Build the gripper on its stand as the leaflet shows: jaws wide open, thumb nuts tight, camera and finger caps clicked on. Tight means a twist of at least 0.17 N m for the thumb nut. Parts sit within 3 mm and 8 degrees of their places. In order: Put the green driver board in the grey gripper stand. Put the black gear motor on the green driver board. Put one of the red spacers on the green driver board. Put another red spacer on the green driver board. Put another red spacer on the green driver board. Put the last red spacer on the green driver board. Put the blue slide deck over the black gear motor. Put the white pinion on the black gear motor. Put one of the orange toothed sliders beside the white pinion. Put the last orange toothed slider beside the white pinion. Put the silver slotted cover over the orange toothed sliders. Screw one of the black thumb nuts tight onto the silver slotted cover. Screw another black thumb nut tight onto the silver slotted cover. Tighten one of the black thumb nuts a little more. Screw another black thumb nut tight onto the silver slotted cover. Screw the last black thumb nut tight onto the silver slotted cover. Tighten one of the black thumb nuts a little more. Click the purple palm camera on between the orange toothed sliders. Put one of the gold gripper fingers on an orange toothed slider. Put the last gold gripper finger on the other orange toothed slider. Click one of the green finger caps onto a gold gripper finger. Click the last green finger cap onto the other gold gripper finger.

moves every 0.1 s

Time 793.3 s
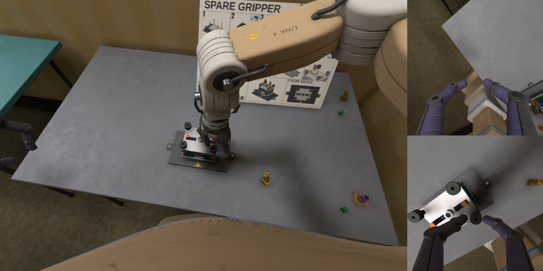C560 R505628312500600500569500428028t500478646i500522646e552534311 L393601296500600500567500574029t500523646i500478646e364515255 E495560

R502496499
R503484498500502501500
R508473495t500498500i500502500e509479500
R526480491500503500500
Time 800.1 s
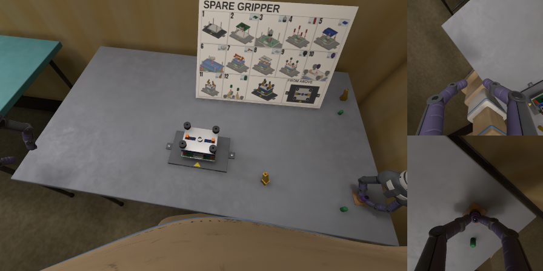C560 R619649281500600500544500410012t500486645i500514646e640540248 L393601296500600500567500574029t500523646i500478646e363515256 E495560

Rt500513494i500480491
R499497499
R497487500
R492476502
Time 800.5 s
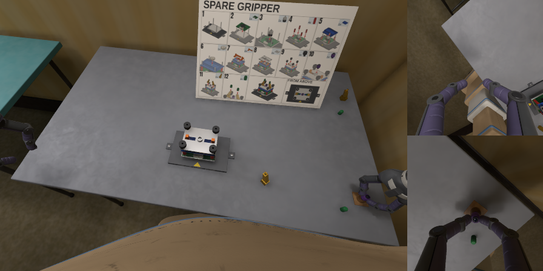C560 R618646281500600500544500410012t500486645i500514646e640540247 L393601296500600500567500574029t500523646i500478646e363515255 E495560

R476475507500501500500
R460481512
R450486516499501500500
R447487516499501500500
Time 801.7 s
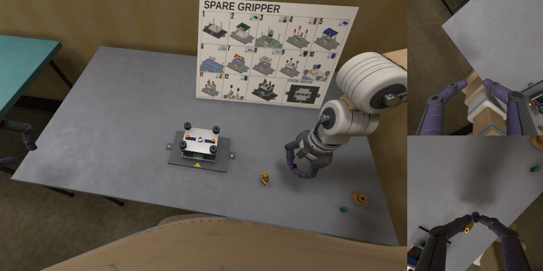C560 R559630300500600500540500408012t500486645i500514646e609536300 L393601296500600500567500574029t500523646i500478646e363515255 E495560

R448488516500501500500
R448488516e448490523
R448488516500501501500e450487518
R450488515500502501500
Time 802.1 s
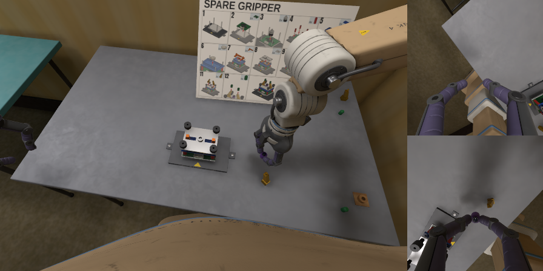C561 R537625307500600499538499408012t500486645i500514646e587532310 L393601296500600500567500574029t500523646i500478646e363515255 E495560

R450488515
R450489515501501501500e450487504
R450489515501501501500e449485500
R450488516
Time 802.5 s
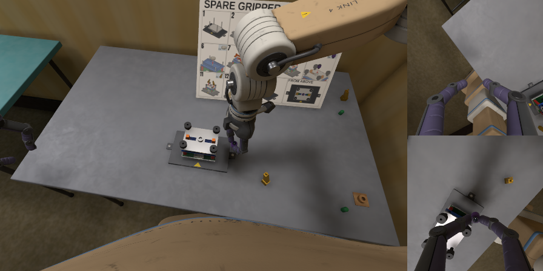C560 R516621313500600499537499407012t500486645i500514646e566527312 L393601296500600500567500574029t500523646i500478646e364515255 E495560

R449488516500501501500
R450489516
R455495513501501500500
R462502511
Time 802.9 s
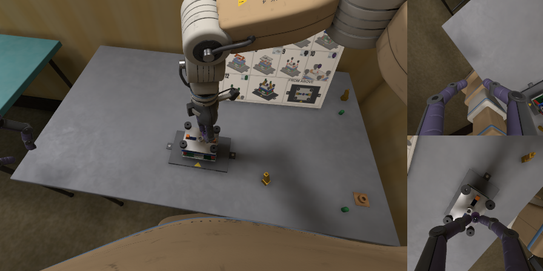C561 R496618320500600499535499406012t500486645i500514646e547526309 L393601296500600500567500574029t500523646i500478646e364515255 E495560

R477510507501501501500
R491514503501501501500
R500510500
hold
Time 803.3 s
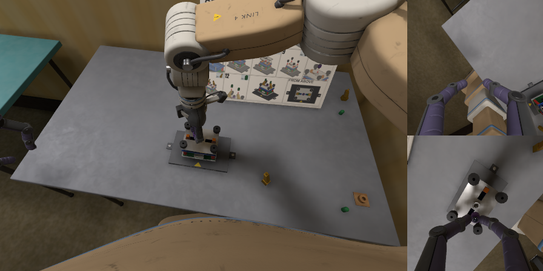C561 R492622321500600499534499406012t500486645i500514646e539530306 L393601296500600500567500574029t500523646i500478646e364515255 E495560

R501500499
hold
hold
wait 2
R503498499
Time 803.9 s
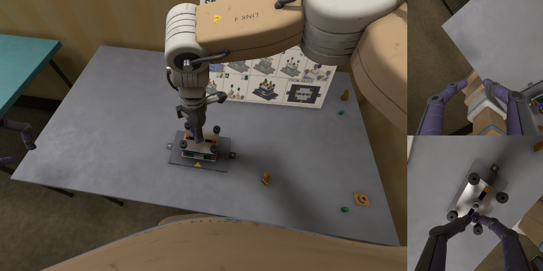C560 R492623322500600500534500406012t500486645i500514646e539530306 L393601296500600500567500574029t500523646i500478646e364515255 E495560

R504498498
hold
R502499499
hold
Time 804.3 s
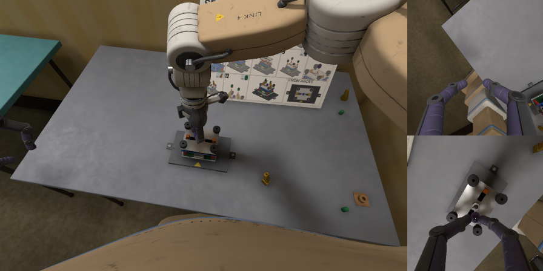C560 R492622322500600500534500406012t500486645i500514646e540530307 L393601296500600500567500574029t500523646i500478646e364515255 E495560

hold
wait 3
R505500499
R508502500
R508504501
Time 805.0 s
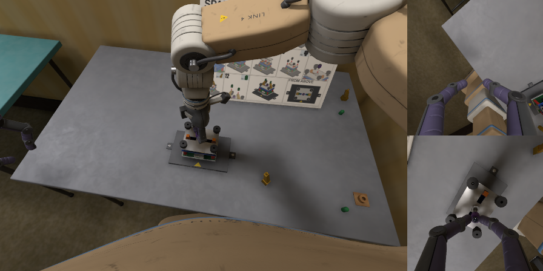C560 R494623322500600500534500406012t500486645i500514646e541530307 L393601296500600500567500574029t500523646i500478646e364515255 E495560

R506505500
R504503500
hold
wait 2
R501500498
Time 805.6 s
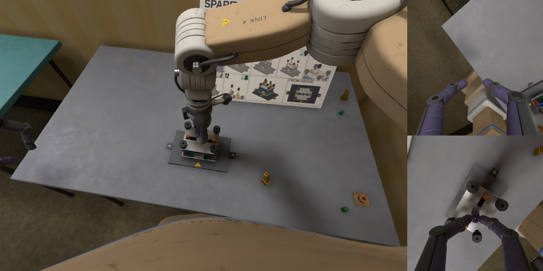C560 R495625322500600500534500406012t500486645i500514646e542531308 L393601296500600500567500574029t500523646i500478646e364515255 E495560

R501502499
R501503499
R502504499
R502504498
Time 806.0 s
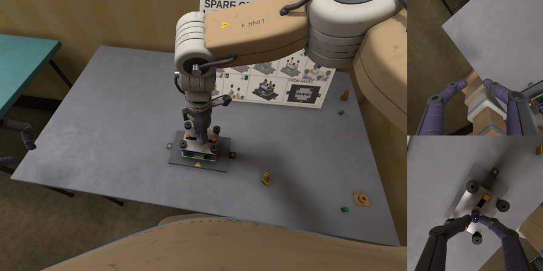C560 R495626322500600500534500406012t500486645i500514646e542532308 L393601296500600500567500574029t500523646i500478646e364515255 E495560

R501504499500500501500
R501503499
hold
R501498499
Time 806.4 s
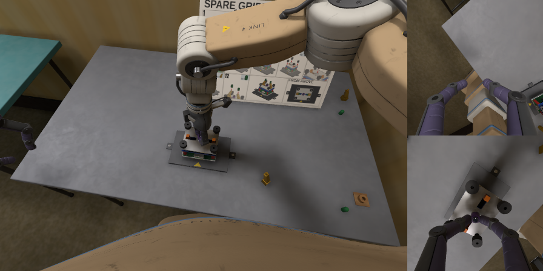C560 R495628322499600500534500406012t500486645i500514646e542533308 L393601296500600500567500574029t500523646i500478646e364515255 E495560

hold
R501499499
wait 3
R501501498t500516493i500476488
R501502498t500523488i500466480
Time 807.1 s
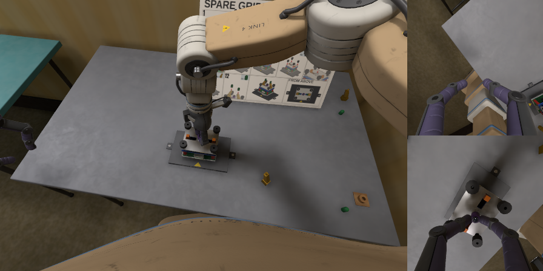C560 R495628322499600500534500406011t500486645i500514645e542533308 L393601296500600500567500574029t500523646i500478646e364515255 E495560

R501504498t500524487i500465479
R501505498i500465479
R501505498
R502505498
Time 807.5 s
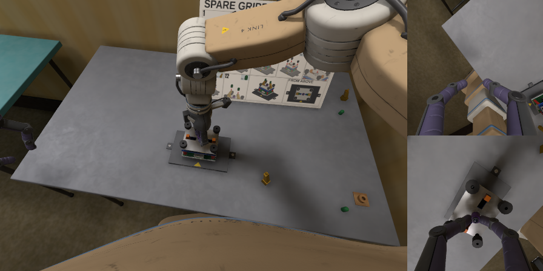C560 R495628323499600500534500406010t500487644i500514645e542534308 L393601296500600500567500574029t500523646i500478646e364515255 E495560

R502505498
R501504498
R501502498
R501500498
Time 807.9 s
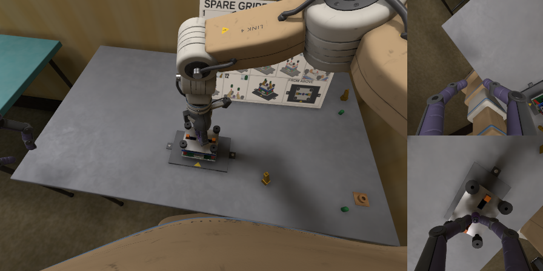C560 R495628323499600500534500406010t500487644i500514645e542534308 L393601296500600500567500574029t500523646i500478646e364515255 E495560

R501498498
R501496498
R501496498
hold
hold
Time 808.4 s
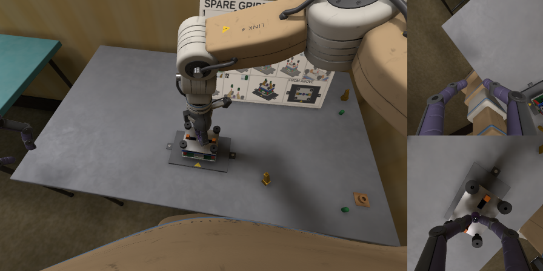C561 R495628322499600500534500406011t500487645i500514645e542533308 L393601296500600500567500574029t500523646i500478646e364515255 E495560

R501498498
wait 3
Rt500515493i500477489
Rt500503499i500496499
Rt500498500i500501500
Rt500497500i500503500
R501499499
hold
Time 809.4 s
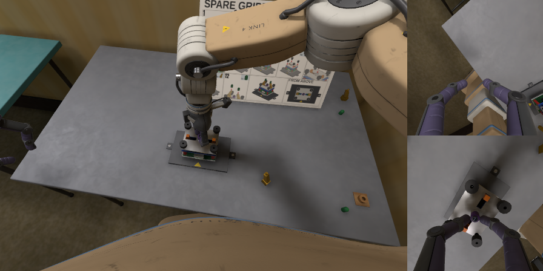C560 R495628322499600500534500406017t500483645i500517646e542533308 L393601296500600500567500574029t500523646i500478646e364515255 E495560

Rt500499500i500501500
Rt500498500i500502500
Rt500498501i500502501
Rt500498501i500502501
hold
R502495499t500499500i500501500
R501485499i500501500
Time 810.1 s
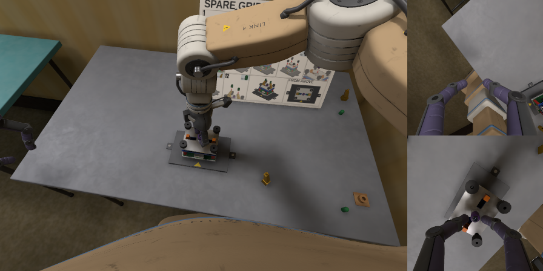C561 R495627322499600500534500406023t500480646i500519646e542533308 L393601296500600500567500574029t500523646i500478646e364515255 E495560

R501475499
R501470498
R501470499
R502475499
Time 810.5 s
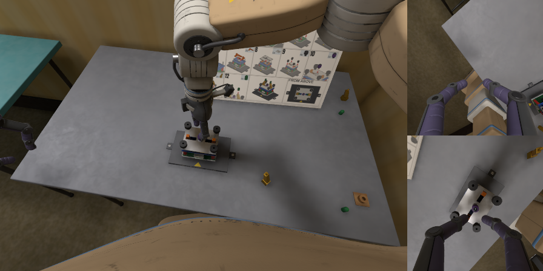C560 R495615322499600500534500406024t500480646i500520646e544526308 L393601296500600500567500574029t500523646i500478646e364515255 E495560

R502483499
hold
R501497499
hold
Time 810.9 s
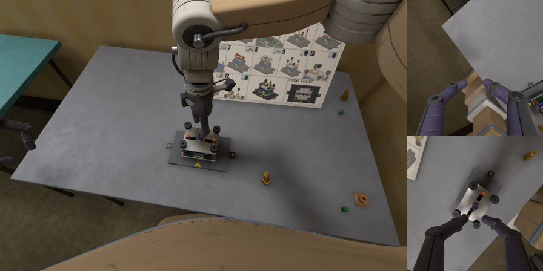C560 R495613322499600500534500406024t500480646i500520646e544523308 L393601296500600500567500574029t500523646i500478646e364515255 E495560

hold
B499499502
B496494511
B492485525
